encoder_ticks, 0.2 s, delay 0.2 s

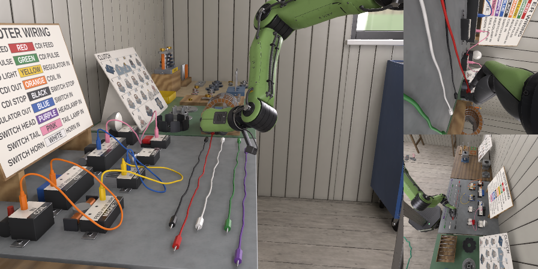R joints -57 71 110 -102 83, 100 -620 58, -67 -57 -47, 57 -80 15, 1, tips 14 35 124, 16 58 126, 7 45 65, -10 42 57. Torso joints 728. Base. Camera 942 34 358, -74 -61 -28, -64 77 0
1399,2861,3298,884,2987,1,14,35,124,16,58,126,7,45,65,-10,42,57,728,0,0,2048

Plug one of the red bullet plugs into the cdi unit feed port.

1438,2884,3321,828,2960,0,15,42,122,17,50,124,7,45,65,-10,42,58,728,0,0,2048
